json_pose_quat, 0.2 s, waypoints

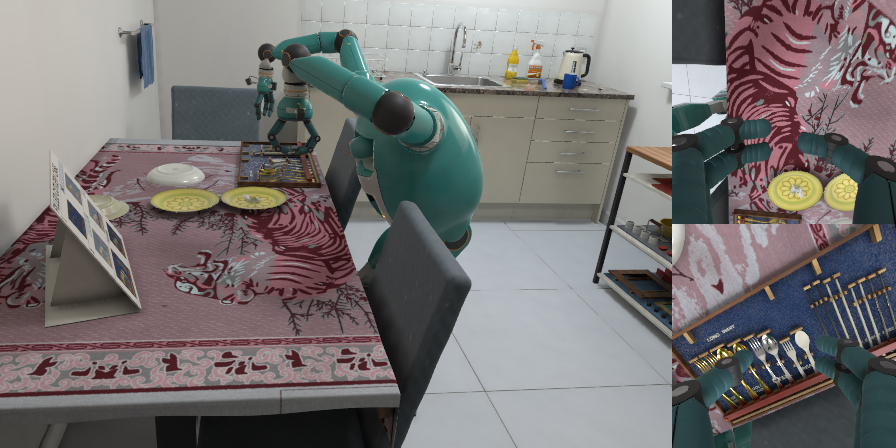R 352 -606 207, 5 -4 -100, -56 -83 0, 60, tips 0 -39 145, 12 38 146, -12 38 147. L 430 241 289, 0 0 -100, 100 -9 0, 21, tips 0 20 130, 12 -18 130, -12 -18 130. Base. Camera 764 1621 690, -29 -88 -38, -95 29 6
{"right": {"position": [0.352, -0.606, 0.207], "rotation": [0.010, 0.955, -0.294, 0.031], "gripper": 0.060, "thumb": [0.000, -0.039, 0.145], "index": [0.012, 0.038, 0.146], "middle": [-0.012, 0.038, 0.147]}, "left": {"position": [0.430, 0.241, 0.289], "rotation": [0.001, -0.737, -0.676, -0.002], "gripper": 0.021, "thumb": [0.000, 0.020, 0.130], "index": [0.012, -0.018, 0.130], "middle": [-0.012, -0.018, 0.130]}, "base": [0.000, 0.000, 0.000]}

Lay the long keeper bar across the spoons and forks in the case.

{"right": {"position": [0.361, -0.613, 0.211], "rotation": [0.015, 0.965, -0.260, 0.033], "index": [0.012, 0.038, 0.147]}, "left": {"rotation": [0.001, -0.736, -0.676, -0.001], "gripper": 0.022, "thumb": [0.000, 0.021, 0.130]}}
